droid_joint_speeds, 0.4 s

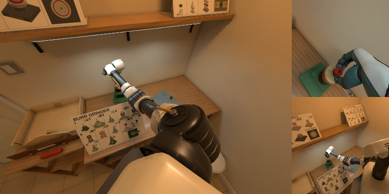R joints 47 22 55 13 -67 4, 636 -463 222, 0 0 -100, 96 -29 0, 19, tips 14 29 124, 24 63 125, 6 62 125, -10 41 58, -21 40 53. Torso joints 442. Base. Head -55 49. Camera 39 -70 772, 38 -54 -75, -82 -58 0

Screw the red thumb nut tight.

[0.27, -0.32, -0.60, -1.30, -0.19, 1.92, 0.96, 0.002, -0.002, 0.002, 0.000, 0.000, 0.000, 0.000, 0.000, 0.000, 0.000, 0.001, -0.003, -0.002, 0.005, -0.004, 0.000, 0.000, 0.000, 0.000, 0.00, 0.00]
